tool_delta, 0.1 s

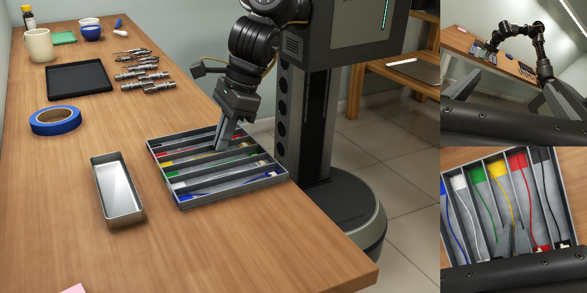R -13 409 704, -32 94 -11, -33 0 95, 6. L 580 167 905, -99 7 -11, -13 -36 92, 110. Camera 436, -2 51 86, 100 4 0

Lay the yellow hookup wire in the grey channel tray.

R513500457500500499540 L500501500
